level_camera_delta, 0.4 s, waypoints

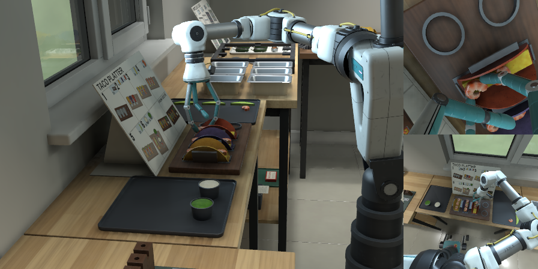R -23 563 1530, 6 98 -17, 37 -18 -91, 54, tips 0 53 154, 19 11 200, -22 12 201. Camera 614, -2 36 93, 100 4 0

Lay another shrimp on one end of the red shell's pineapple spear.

R500502500500500500485t500500500i498500499m502501499
